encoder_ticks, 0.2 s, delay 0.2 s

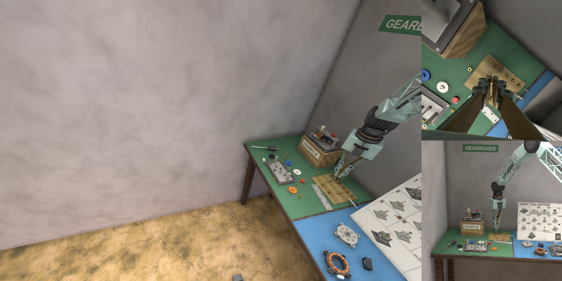R joints 2 49 90 0 41 12, 897 -28 913, 1 0 -100, -25 -97 -1, 4. Torso joints 158. Camera 52 255 1598, 66 41 -63, 53 -85 0
2070,2608,3068,2052,2510,2187,4,158

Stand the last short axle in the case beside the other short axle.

2000,2581,3090,2048,2521,2254,0,158
